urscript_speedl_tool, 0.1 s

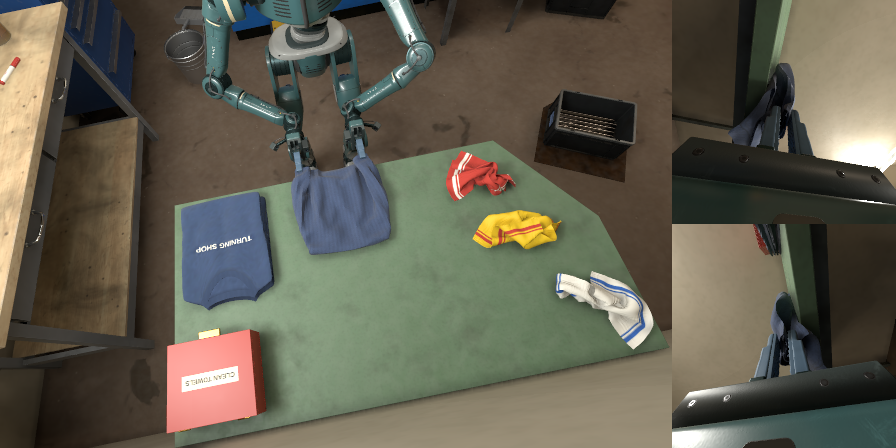R -208 1018 630, 17 1 -98, -1 100 0, 13. L 11 1015 670, 18 -1 -98, 2 -100 1, 12. Base. Camera 1843, -7 92 38, 100 8 0

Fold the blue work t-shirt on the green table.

speedl(in_tool([0.007, 0.009, -0.012, 0.00, 0.00, 0.00]), a=5) # right
rq_move(152) # right
speedl(in_tool([0.003, 0.000, -0.020, 0.00, 0.00, 0.00]), a=5) # left
rq_move(152) # left
set_base([0.000, 0.000, 0.00])
